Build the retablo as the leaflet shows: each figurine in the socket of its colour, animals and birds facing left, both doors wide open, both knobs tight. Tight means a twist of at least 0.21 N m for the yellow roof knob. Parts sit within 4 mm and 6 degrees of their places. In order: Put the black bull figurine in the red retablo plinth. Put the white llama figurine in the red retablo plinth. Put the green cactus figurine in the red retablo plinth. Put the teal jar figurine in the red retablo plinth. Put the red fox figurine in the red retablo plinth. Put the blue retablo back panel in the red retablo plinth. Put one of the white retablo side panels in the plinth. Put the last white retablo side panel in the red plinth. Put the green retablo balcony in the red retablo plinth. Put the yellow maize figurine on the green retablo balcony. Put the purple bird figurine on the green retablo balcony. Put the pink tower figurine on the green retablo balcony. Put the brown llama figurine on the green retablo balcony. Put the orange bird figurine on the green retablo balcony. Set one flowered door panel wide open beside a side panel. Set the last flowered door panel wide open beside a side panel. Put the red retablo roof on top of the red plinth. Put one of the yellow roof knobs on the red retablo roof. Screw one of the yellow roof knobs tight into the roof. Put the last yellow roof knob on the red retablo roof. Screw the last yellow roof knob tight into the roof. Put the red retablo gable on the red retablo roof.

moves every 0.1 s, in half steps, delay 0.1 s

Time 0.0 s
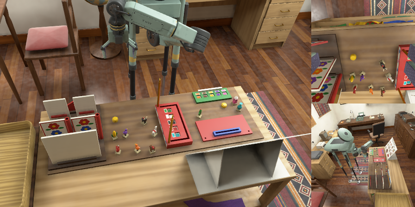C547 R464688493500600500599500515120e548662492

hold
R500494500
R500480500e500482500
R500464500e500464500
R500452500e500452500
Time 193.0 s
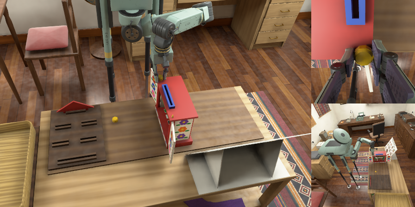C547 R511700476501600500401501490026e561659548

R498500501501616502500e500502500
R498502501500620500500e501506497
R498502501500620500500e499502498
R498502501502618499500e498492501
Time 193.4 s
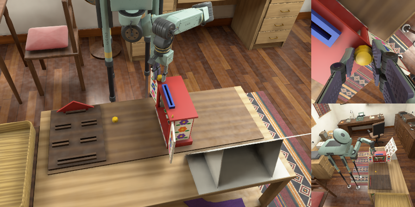C547 R511700476500600500427501568026e561660548

R498502501502618499500e500498500
R498502501502616499500e500500500
R498502501501618502500e500502500
R500502500501618502500e501506497
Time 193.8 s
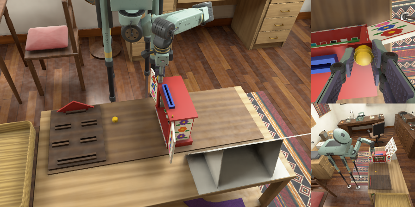C547 R511700476501600500503500600026e561660548

R500502500502616499500e500498500
R500502500502618499500e498494501
R500502500500618500500e501506497
R500502500500618500500e501504497
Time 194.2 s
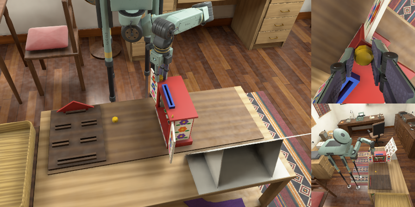C547 R511700476500600500577500564026e561660548

R500500500500618500500e504516492
R500502500500612500514
R500502500500570500510
R499500498500526500500
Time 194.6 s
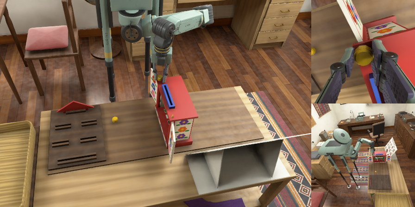C547 R511701476500600500599500485027e562664546

hold
R500500500500492500500
R500500500500450500500e492468515
R500500500500406500500
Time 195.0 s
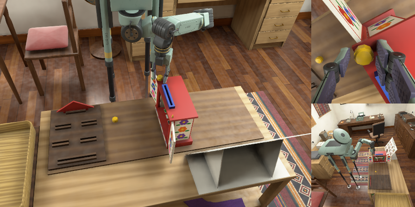C547 R510701476500600500597500475040e562666545

R500498500500382500500
R500500500500380500500e477434531
R502500499500378500500e484456520
R501500502500380500500e493482511
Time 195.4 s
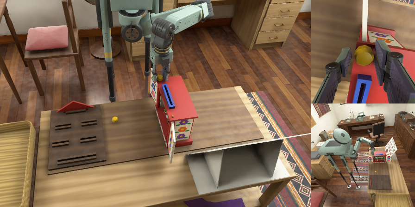C547 R510701476500600500587500549036e559654551

R500500500498378501500e499500503
R500500500500378500500e502504499
R500500500500380500500e503508497
R500500500500376500500e500500500
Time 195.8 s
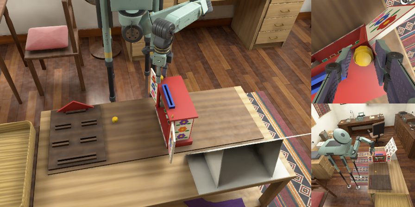C547 R511701476500600500520500598036e558652552

R500500500500380500500e499496503
R500500500500376500500e500500500
R500500500499378498500e502502499
R500500500499378498500e499496503
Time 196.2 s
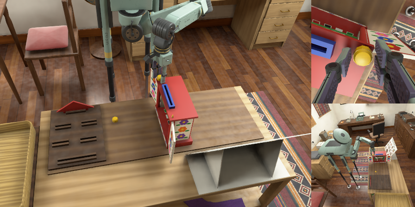C547 R511701476500600500437500578036e558651552

R500500500500380500500e499498503
R500500500500380500500e504508499
R500500500500376500500e504508499
R500500500499376498500e499494503
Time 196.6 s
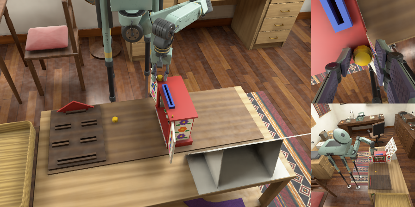C547 R511701476500600500400500502036e558652552

R500500500499376498500e501498502
R500500500500380500500e502504499
R500500500498378501500e499498503
R500500500500378500500e499496503
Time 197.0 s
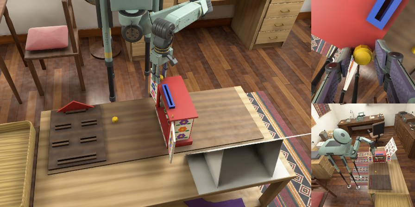C547 R511701476500600500435500424036e558652552

R500500500500378500500e500500500
R500500500500380500500e503508497
R500500500500380500500e500500500
R500500500500386500464e495488504
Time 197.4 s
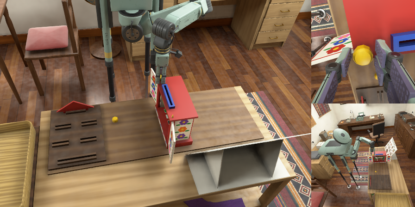C547 R511701476500600500517500401036e558652552

R500500500500428500500
R500500500500472500500
hold
hold
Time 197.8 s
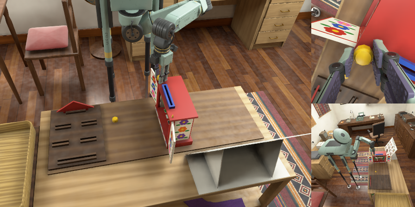C547 R511701476500600500566500425027e557649553

hold
hold
hold
R500500500500548500500
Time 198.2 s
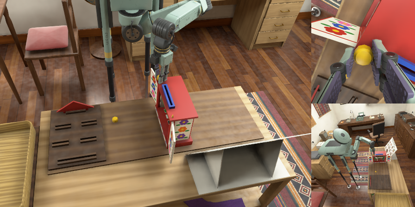C547 R511701476500600500566500425026e557649553

R500500500500598500500e523556475
R502500499500620500500
R502500499500620500500e513538483
R499500498500622500500e504512494
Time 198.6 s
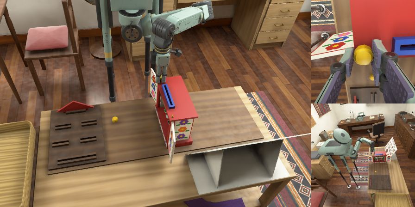C547 R511701476500600500506500400026e560658549

R499500498500622500500e501504497
R499500498500620500500e500500500
R499500498500622500500e499496503
R499500498500620500500e500500500
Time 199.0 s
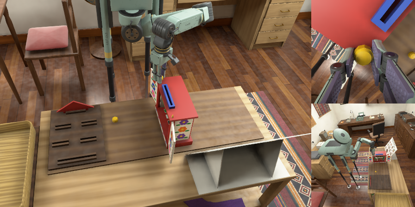C547 R511701476500600500427500432026e561660548

R499500498500622500500e500498500
R499500498500622500500e499494503
R499500498500622500500e501504496
R497500499500620500500e501504496
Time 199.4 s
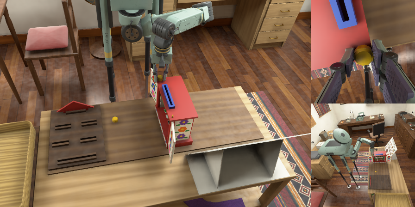C547 R511701476500600500401500513026e561660548

R497500499500620500500e497496499
R497500499500620500500e499500498
R497500499500624500500e499500498
R498500501500620500500e496492501
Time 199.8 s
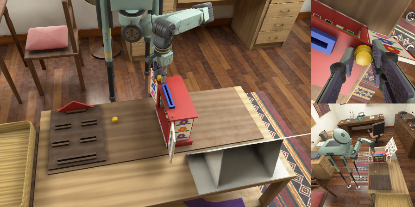C547 R511701476500600500446500584026e561661548

R498500501500622500500e498496501
R498500501502622499500e501502497
R498500501502622499500e498494501
R498500501502620499500e499492503
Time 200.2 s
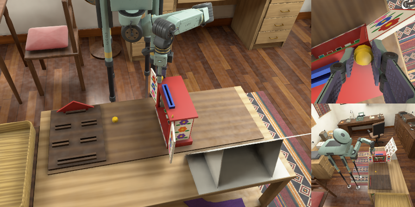C547 R511701476500600500540500592026e561660548

R498500501500622500500e499500498
R498500501502620499500e503506497
R500500500502622499500e501502497
R501500502502622499500e502502499
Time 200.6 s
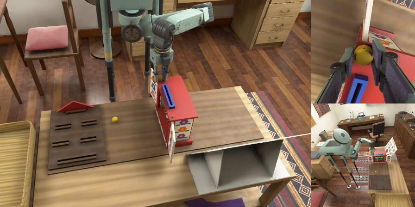C547 R511701476500600500593500538026e561661548

R500500500500612500515e505518490
R500500500500572500510
R500500500500530500500
hold
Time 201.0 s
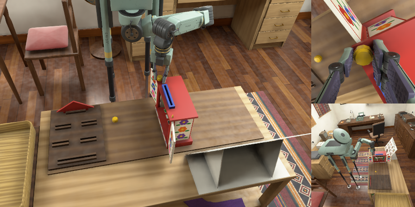C547 R511701476500600500597500474036e562664546

R500500500500492500500
R500500500500452500500
R500500500500406500500e485450524
R500500500500384500500
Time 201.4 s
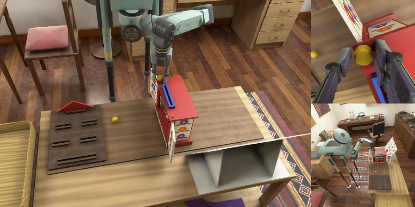C547 R511701476500600500600500506036e561659548

R500500500500378500500
R500500500500378500500e486466515
R500500500500376500500e497492505
R502500499498378501500e503504501
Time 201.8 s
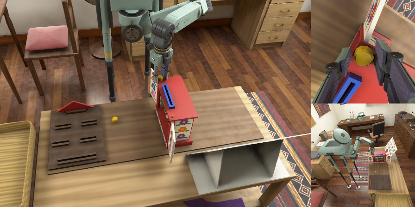C547 R510701476500600500567500575036e558651552

R502500499498380501500e502506499
R500500500500378500500e502504499
R500500500500380500500e503506497
R500500500500378500500e502502499
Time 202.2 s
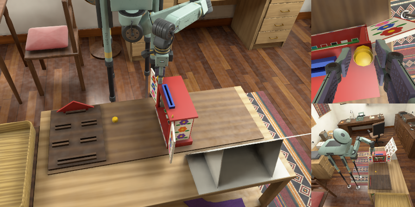C547 R511701476500600500486500599036e558652552

R500500500500380500500e499496503
R500500500500380500500e499498503
R500500500500378500500e500502500
R500500500500380500500e499496503
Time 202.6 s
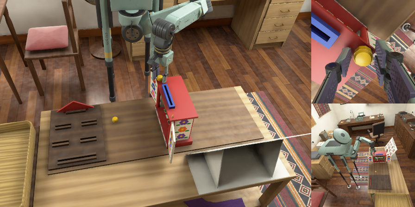C547 R511701476500600500415500553036e558652552

R500500500500378500500e499496503
R500500500500378500500e502502499
R500500500500378500500e501500502
R500500500499380498500e500500500
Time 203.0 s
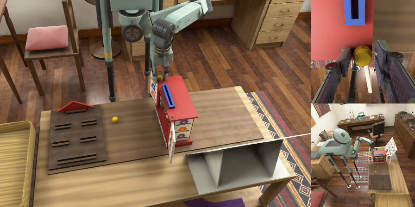C547 R511701476500600500405500468036e558652552

R501500502499380498500e502504499
R500500500500378500500e503508497
R500500500500378500500e500500500
R500500500500380500500e499494503
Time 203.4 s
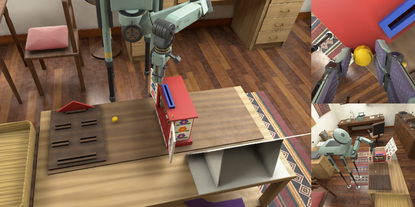C547 R511701476500600500463500407036e558652552

R500498500500378500500e500498500
R500500500498378501500e500502500
R500502500500388500464e499498503
R500500500500430500500
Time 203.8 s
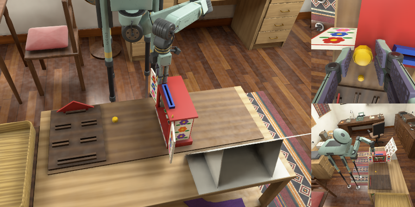C547 R511701476500600500547500412036e558652552

R500498500500470500500
hold
hold
hold
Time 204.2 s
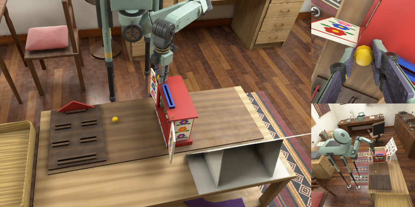C547 R511701476500600500566500425026e557650553

hold
hold
R499500498500548500500e514532485
R499500498500598500500
R499500498500622500500
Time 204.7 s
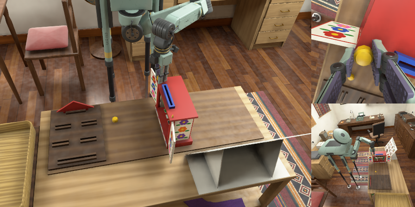C547 R511701476500600500538500407026e560656550

R499500498500622500500e511532484
R499500498500624500500e501504497
R499500498500624500500e500500500
R499500498500626500500e501506497
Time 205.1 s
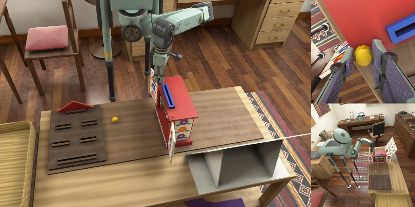C547 R511701476500600500454500411026e561660548

R499500498500624500500e498496501
R499500498500626500500e501504496
R497500499500626500500e501504496
R497500499500622500500e497496499
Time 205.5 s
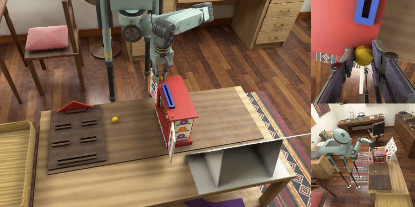C547 R511701476500600500405500469026e561660548

R497500499500622500500e497496499
R497500499502620499500e501500496
R498500501502622499500e499496498
R498500501500624500500e498494501
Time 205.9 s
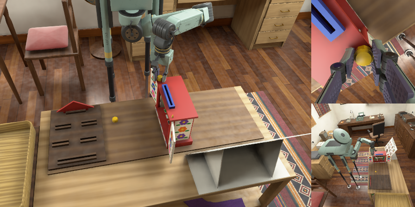C547 R511701476500600500415500553026e561661548

R498500501500620500500e500500500
R498500501500622500500e498498501
R498500501500624500500e499496503
R498500501500622500500e501506497
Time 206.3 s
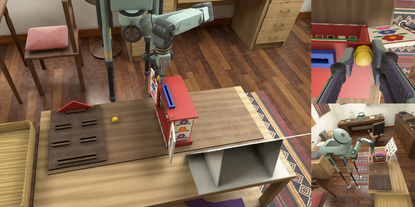C547 R511701476500600500487500599026e561660548

R500500500500620500500e501504497
R500500500500620500500e500500500
R500500500500620500500e499500498
R500500500500620500500e498496501
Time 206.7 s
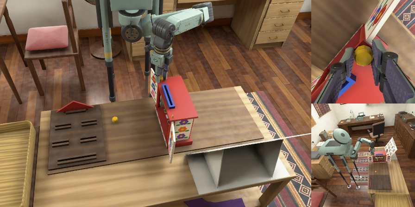C547 R511701476500600500568500574026e561660548

R500500500500620500500e499496503
R500500500500624500500e501506496
R500500500500616500514
R502500499499572498510
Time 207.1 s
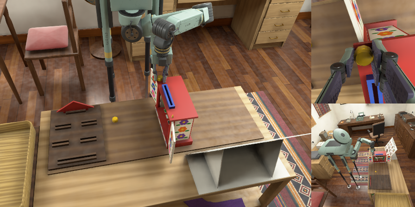C547 R511701476500600500600500496026e561661548

R502500499500528500500
hold
R498500501500492500500
R498500501500452500500e492468513
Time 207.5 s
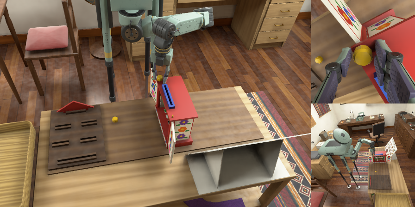C547 R511701476500600500597500474036e562665546

R500500500500406500500
R502500499500384500500
R500500500500378500500
R500500500500380500500e484462516
